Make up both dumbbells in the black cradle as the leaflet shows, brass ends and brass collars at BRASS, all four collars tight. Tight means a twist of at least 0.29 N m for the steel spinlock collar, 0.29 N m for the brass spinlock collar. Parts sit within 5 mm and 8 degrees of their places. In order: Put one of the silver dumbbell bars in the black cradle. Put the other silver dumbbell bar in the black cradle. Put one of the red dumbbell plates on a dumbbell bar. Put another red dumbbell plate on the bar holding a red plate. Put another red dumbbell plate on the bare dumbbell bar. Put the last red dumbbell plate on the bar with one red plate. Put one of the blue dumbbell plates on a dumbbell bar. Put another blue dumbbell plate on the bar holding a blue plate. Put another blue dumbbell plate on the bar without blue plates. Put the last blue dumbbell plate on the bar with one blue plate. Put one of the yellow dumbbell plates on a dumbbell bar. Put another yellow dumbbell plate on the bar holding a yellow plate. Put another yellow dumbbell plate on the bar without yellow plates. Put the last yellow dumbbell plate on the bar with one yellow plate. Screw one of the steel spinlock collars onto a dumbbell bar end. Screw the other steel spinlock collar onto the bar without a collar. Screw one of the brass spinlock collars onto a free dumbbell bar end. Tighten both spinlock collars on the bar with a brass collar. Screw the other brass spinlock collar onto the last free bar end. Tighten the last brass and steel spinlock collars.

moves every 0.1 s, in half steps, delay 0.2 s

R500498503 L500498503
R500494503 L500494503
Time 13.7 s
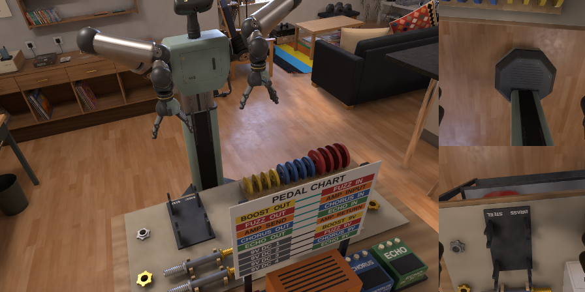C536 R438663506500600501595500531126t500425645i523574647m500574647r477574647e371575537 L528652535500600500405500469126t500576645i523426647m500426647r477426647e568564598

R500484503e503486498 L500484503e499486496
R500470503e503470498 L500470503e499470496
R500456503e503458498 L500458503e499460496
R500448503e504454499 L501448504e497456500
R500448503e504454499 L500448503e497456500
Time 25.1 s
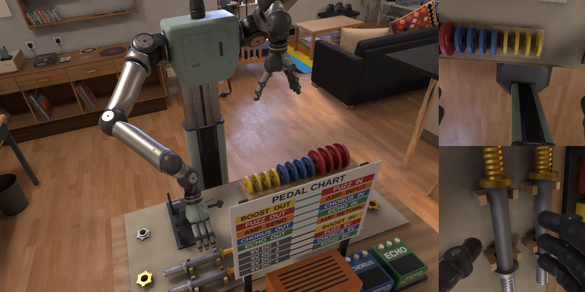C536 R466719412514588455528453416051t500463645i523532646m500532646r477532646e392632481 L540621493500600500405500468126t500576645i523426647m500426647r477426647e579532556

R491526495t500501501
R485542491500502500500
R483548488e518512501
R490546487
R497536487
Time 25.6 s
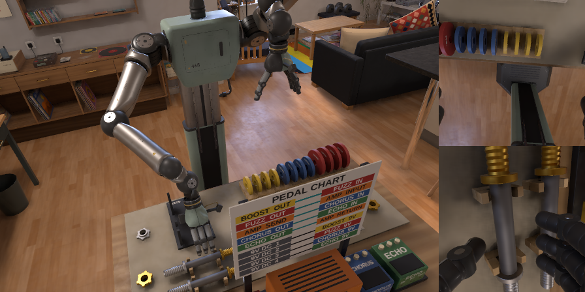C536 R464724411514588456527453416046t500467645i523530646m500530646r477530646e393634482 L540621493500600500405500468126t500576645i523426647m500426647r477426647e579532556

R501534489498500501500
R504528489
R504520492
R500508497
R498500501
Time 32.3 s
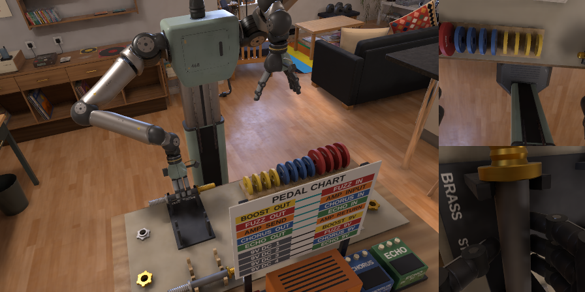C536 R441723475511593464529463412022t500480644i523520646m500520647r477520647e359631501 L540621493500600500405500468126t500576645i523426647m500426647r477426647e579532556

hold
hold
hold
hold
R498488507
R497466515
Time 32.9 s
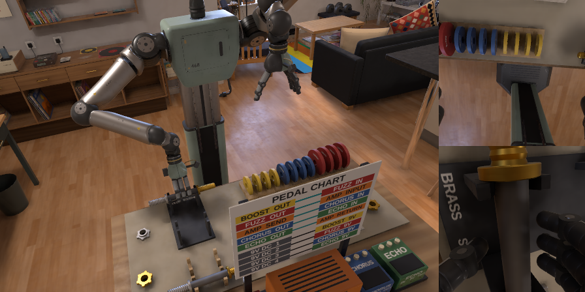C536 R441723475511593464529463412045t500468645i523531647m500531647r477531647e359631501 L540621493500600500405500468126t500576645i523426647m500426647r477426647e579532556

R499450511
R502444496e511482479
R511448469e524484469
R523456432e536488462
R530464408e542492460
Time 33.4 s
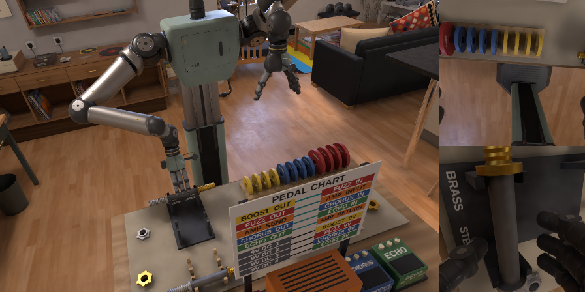C536 R441713475511593464529462412045t500468645i523531647m500531647r477531647e359628499 L540621493500600500405500468126t500576645i523426647m500426647r477426647e579532556

R534464400e544490458
R534468400
R534474400
R535486402497500500500
R540498401
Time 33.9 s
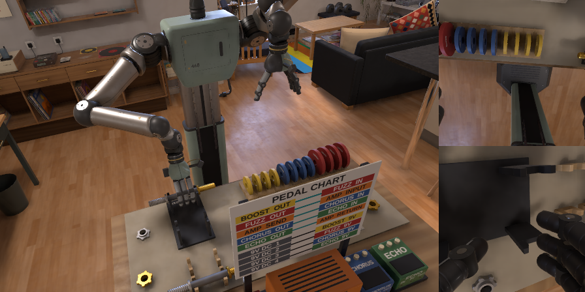C536 R448704452511593465529463412045t500468645i523531647m500531647r477531647e369625489 L540621492500600500405500468126t500576645i523426647m500426647r477426647e579532556

R540514401494500499500
R541526402492500496500e556510477
R539534407492500496500e557510479
R539536407492500496500e565512480
R538540409492500496500e574514481
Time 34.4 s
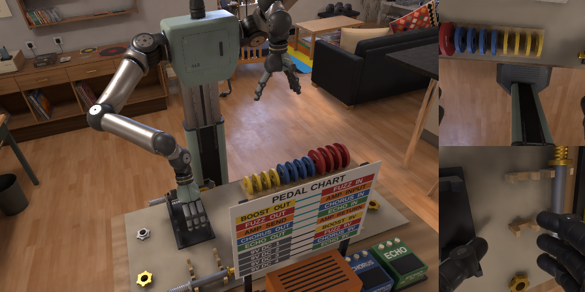C536 R458707425512592462529460413045t500468645i523531647m500531647r477531647e383626482 L540621493500600500405500468126t500576645i523426647m500426647r477426647e579532556

R538538409490500497500
R534534420
R525526440493500498500
R514514466
R505504486
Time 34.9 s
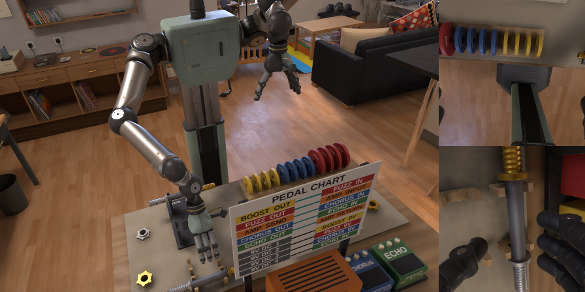C536 R469718398514589457528455415045t500468645i523531647m500531647r477531647e403629477 L540621493500600500405500468126t500576645i523426647m500426647r477426647e579532556

hold
hold
hold
R495518496
R491538489
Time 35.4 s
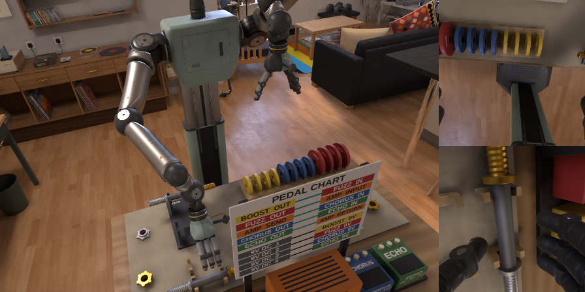C536 R470719395514588455527453416045t500468645i523531647m500531647r477531647e408630476 L540621493500600500405500468126t500576645i523426647m500426647r477426647e579532556

R489546486
R489544486500500497500
R495540486
R500534487
R504530489
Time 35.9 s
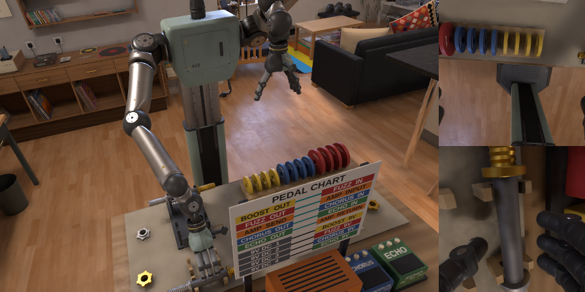C536 R468729392515588456527453416045t500468645i523531647m500531647r477531647e414633478 L540621493500600500405500468126t500576645i523426647m500426647r477426647e579532556

R504526492
R502514496
hold
Rt500499500
hold
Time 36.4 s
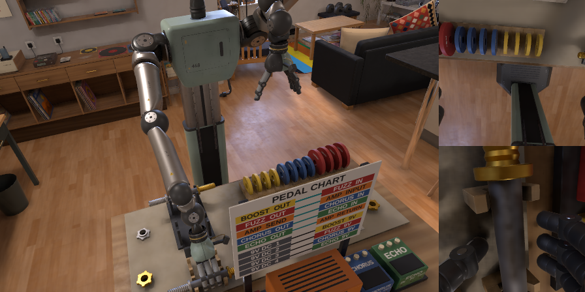C536 R469737388516588456527453416045t500468645i523531647m500531647r477531647e429635480 L540621493500600500405500468126t500576645i523426647m500426647r477426647e579532556

Rt500502500i500498500m500498500r500498500
Rt500505500i500495500m500495500r500495500
Rt500509500i500492500m500491500r500491500
Rt500511500i500490500m500489500r500489500
Rt500511500i500489500m500489500r500489500
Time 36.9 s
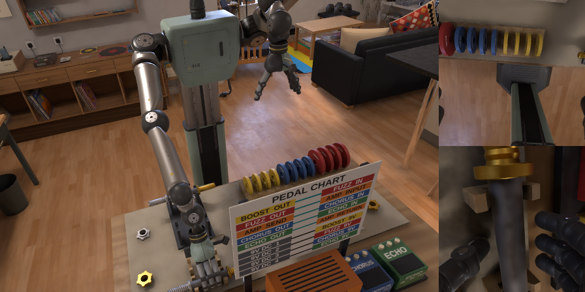C536 R469737388515588456527453416040t500471645i523528647m500528647r477528647e429635480 L540621493500600500405500468126t500576645i523426647m500426647r477426647e579532556

Rt500503500i500498500m500499500r500498500
Rt500511496i500494498m500495498r500494498
Rt500518492i500491497m500491497r500491497
Rt500524489i500488496m500487496r500488496
hold
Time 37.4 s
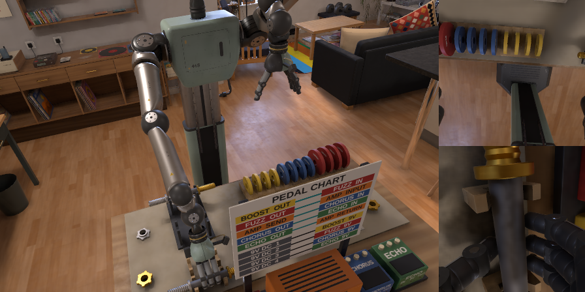C536 R469737388515588456527453416021t500481645i523519646m500519646r477518646e429635480 L540621493500600500405500468126t500576645i523426647m500426647r477426647e579532556

R499488506i500489496m500489496r500488496
R498472507
R499450508t500522489
R492430516t500523489r500489496e428474482
R486414531
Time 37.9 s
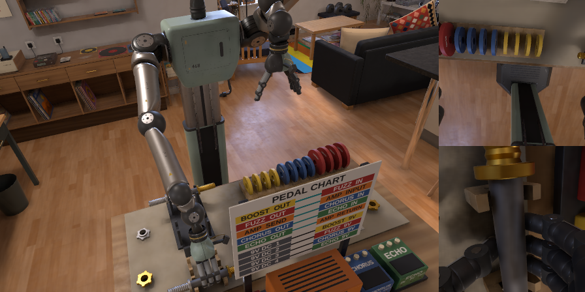C536 R469735388515589456527454416016t500483644i523516645m500516646r477516646e426635479 L540621492500600501405500468126t500576645i523426647m500426647r477426647e579532556

R477404548
R475402562500500500500
R471420581
R470444595501500502500e421488516
R469474603504500502500e433496522
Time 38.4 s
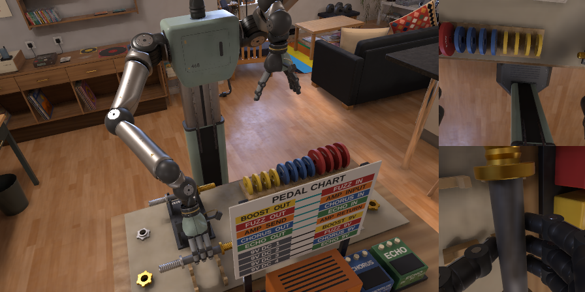C536 R464714399515588455527453416016t500483644i523516645m500516646r477516646e400629477 L540621493500600500405500468126t500576645i523426647m500426647r477426647e580532556

R471492609e441502525
R469502610504500502500e445504527
R473504605e452504527
R478500586e466500521
R486500564503500500500e478500514
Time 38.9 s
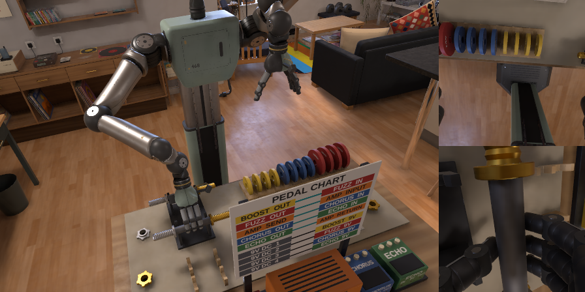C536 R455711427514589457528455415016t500483644i523516645m500516646r477516646e379628485 L540621492500600501405500468126t500576645i523426647m500426647r477426647e579532556

R493496533e492500506
Re502500499
hold
hold
hold
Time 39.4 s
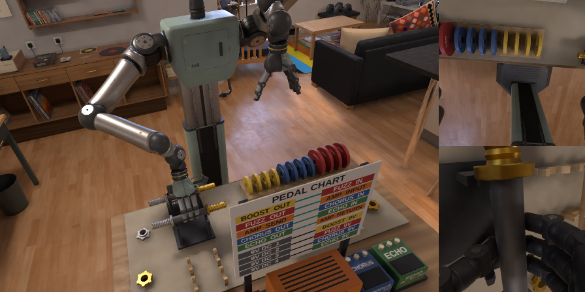C536 R453713437514590458528456414016t500483644i523516645m500516646r477516646e372628489 L540621492500600500405500468126t500576645i523426647m500426647r477426647e579532556

hold
R502500506
R504512505500498500500
R504518505
R502516503
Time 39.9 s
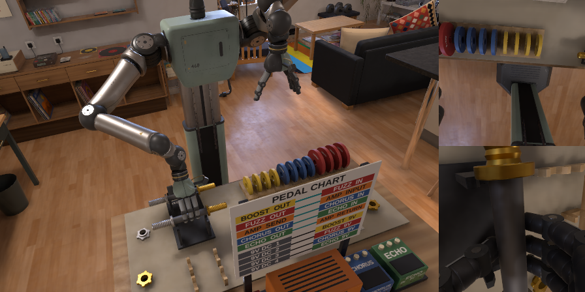C536 R453714437514590459528456414016t500483644i523516645m500516646r477516646e373629488 L540621493500600500405500468126t500576645i523426647m500426647r477426647e579532556

R501514504
R500514503
R501514504
R501512504
R499504506
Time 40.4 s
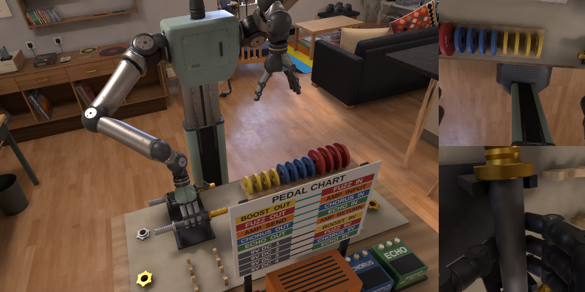C536 R453720437514590459528457414016t500483644i523516645m500516646r477516646e374631489 L540621492500600500405500468126t500576645i523426647m500426647r477426647e579532556

R499496506
hold
hold
R501502504t500512495i500495498m500494498r500494498
Rt500499500i500499500m500499500r500499500
Ri500501500m500501500r500501500
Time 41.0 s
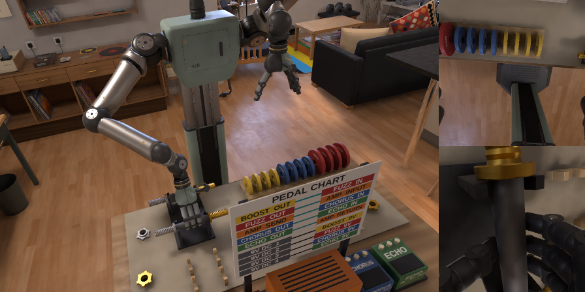C536 R453723437514590459528456415016t500483644i523516645m500516646r477516646e374632490 L540621493500600500405500468126t500576645i523426647m500426647r477426647e579532556

hold
Rt500499500i500501500m500501500r500501500
Rt500498500m500501500r500501500
Rt500494500i500505500m500505500r500505500
Rt500491501i500510500m500510500r500510500
Rt500488501i500513500m500512500r500512500
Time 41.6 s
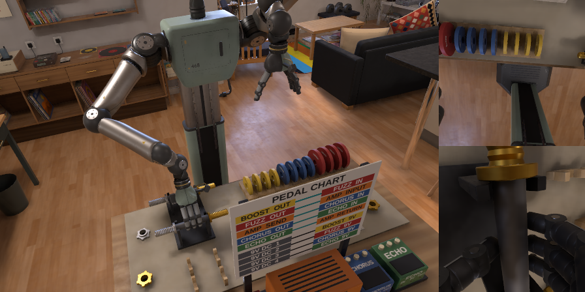C536 R453723437514590459528456415021t500480644i523519646m500519646r477519646e374633490 L540621493500600500405500468126t500576645i523426647m500426647r477426647e579532556

Ri500508500m500508500
Rr500504500
hold
R498486507
R494468515
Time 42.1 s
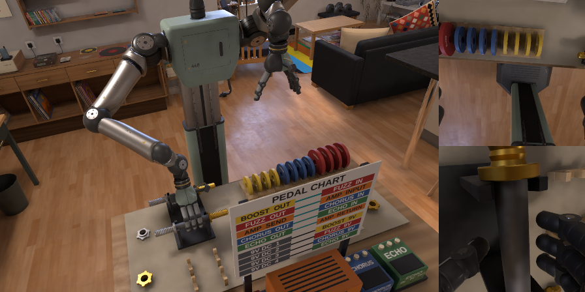C536 R453723437514590459528457414044t500469645i523531646m500530646r477531647e374633490 L540621493500600500405500468126t500576645i523426647m500426647r477426647e579532556

R492452522
R490444526499500498500e480474500
R490448526496494495500e466470509
R489460521493484488500
R489466519488478481500
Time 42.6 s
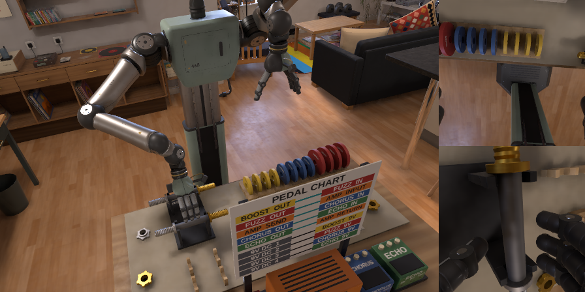C536 R452714441515590458528456415045t500468645i523531646m500531646r477531647e370629490 L540621493500600500405500468126t500576645i523426647m500426647r477426647e579532556

R486462518486476478500
R483456521484474477500
R483454521486472475500
R485456519486472475500
R486456518484474477500
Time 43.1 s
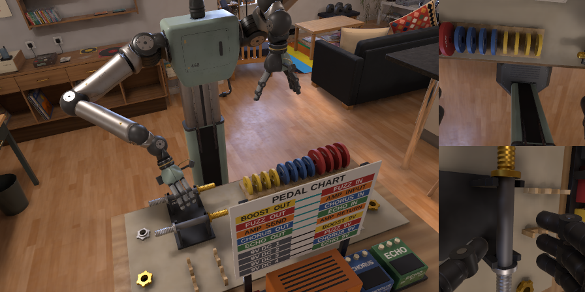C536 R448702446539580454536441428045t500468645i523531646m500531646r477531647e353620502 L540621493500600500405500468126t500576645i523426647m500426647r477426647e579532556

R486456518484474477500
R486454518484474477500
R486456518484474477500
R486456518487474477500
R486456518487472477500
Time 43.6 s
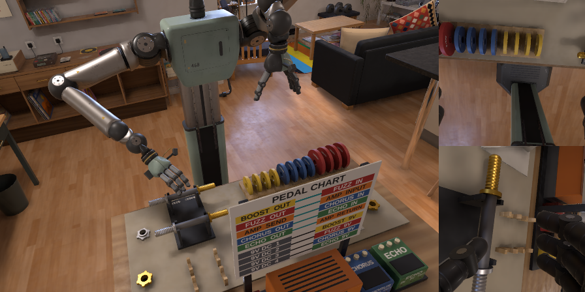C536 R445690451566562457537424446045t500468645i523531646m500531646r477531647e341609514 L540621493500600500405500468126t500576645i523426647m500426647r477426647e579532556

R486456518484474477500
R488458520484474477500
R486458518486474475500
R488456517487474477500
R488456517486474478500
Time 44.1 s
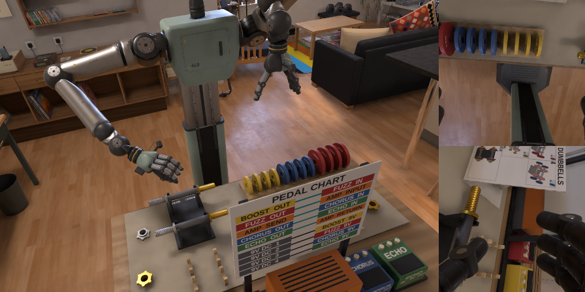C536 R442679455584543468531412464045t500468645i523531646m500531646r477531647e337601521 L540621493500600500405500468126t500576645i523426647m500426647r477426647e579532556

R488456517484474477500
R489456519486474475500
R489456519486472478500
R489456519486472478500
R489456516486474478500
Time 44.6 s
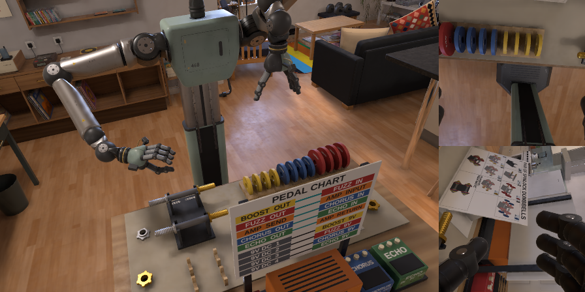C536 R438666460598518488516403484045t500468645i523531646m500531646r477531647e336600522 L540621493500600500405500468126t500576645i523426647m500426647r477426647e579532556

R489458516487476477500
R493464513490478480500
R494472512491482485500
R497480510493490491500
hold
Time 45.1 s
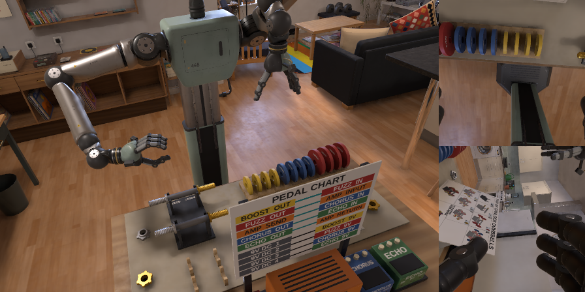C536 R435655464600500509500400497045t500468645i523531646m500531646r477531647e337603520 L540621493500600500405500468126t500576645i523426647m500426647r477426647e579532556

hold
R502498503500498500500
hold
R502498503500500500500
B499497498
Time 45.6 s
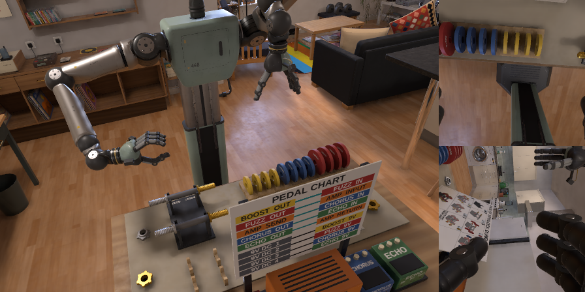C536 R435653464599497513497400500045t500468645i523531646m500531646r477531647e338604519 L540621493500600500405500468126t500576645i523426647m500426647r477426647e579532556

B494490491
B487480482
B479469474
B474460466
B469454460
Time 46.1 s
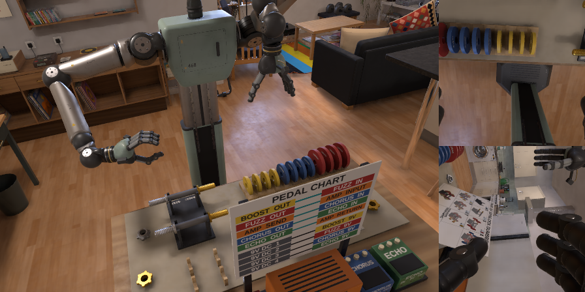C536 R426653467600497509498400499045t500468645i523531646m500531646r477531647e331604524 L532621491499600501404500472126t500576645i523426647m500426647r477426647e574532554

B466449456
B464448455
B465449455
B466451456
B470455460
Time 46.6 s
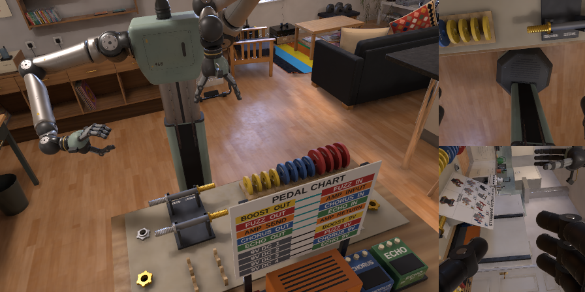C536 R374654486600497493497400500045t500468645i523531646m500531646r477531647e294603554 L482620493501600500401501487126t500576645i523426647m500426647r477426647e538532548

B475463467
B481471474
B487481483
B495491492
hold
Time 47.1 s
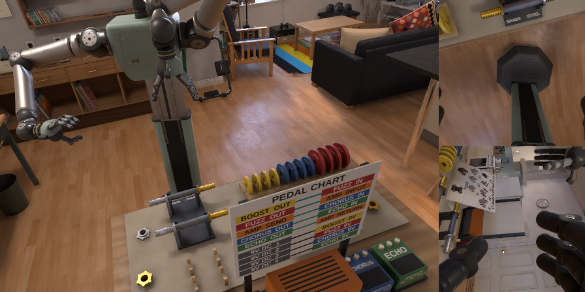C536 R338654506598496480497400501045t500468645i523531646m500531646r477531647e265604586 L446620500501600500400501500126t500576645i523426647m500426647r477426647e507532547

hold
hold
hold
hold
hold
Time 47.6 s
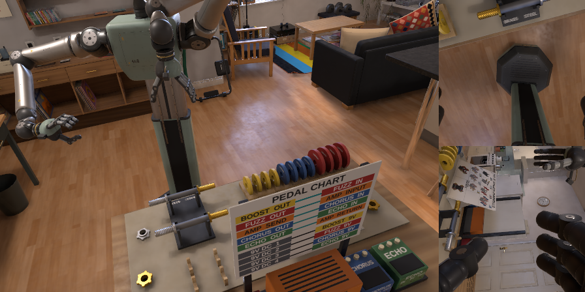C536 R338653506598497480497400500045t500468645i523531646m500531646r477531647e263604589 L446621499500600501400500500126t500576645i523426647m500426647r477426647e503532546

hold
hold
hold
R504498502
L501498504i500496498r500496498
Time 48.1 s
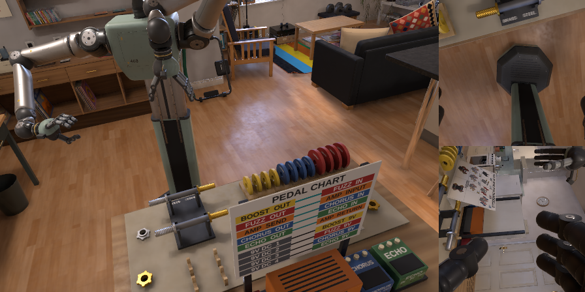C536 R336654507598497480497400501045t500468645i523531646m500531646r477531647e263604590 L445621500500600500400500500126t500576645i523426647m500426647r477426647e503532547

Li500487494r500487494
Li500481490r500481490
Li500477486r500477486
Li500483488r500483488
Li500490492r500490492
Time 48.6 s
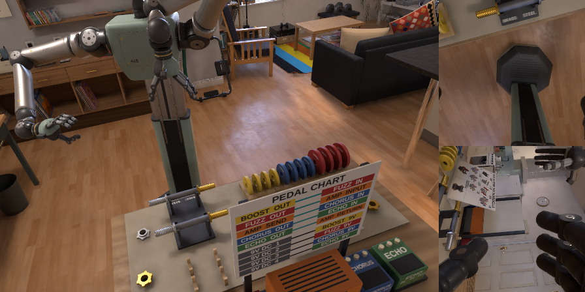C536 R337654507598497480497400501045t500468645i523531646m500531646r477531647e263604590 L445621500500600500400500500126t500576645i523415641m500426647r477415641e503532547

hold
hold
hold
L501500504
L498502504
L492504503501500504500
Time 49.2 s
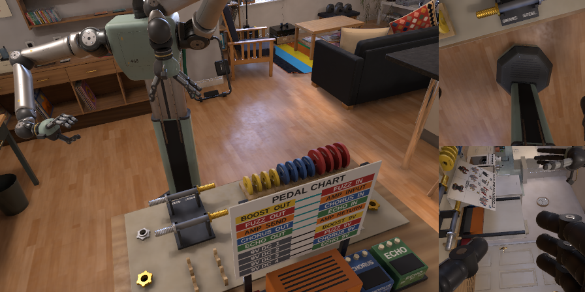C536 R337654507598497480497400501045t500468645i523531646m500531646r477531647e263604590 L445621499500600500400500500126t500576645i523398630m500426647r477398630e503532547

L487508503501500507500
L482512504501500507500
L476514506502498509500e507522479
L469514506501498512500e512530476
L466518506501496514500e514532476
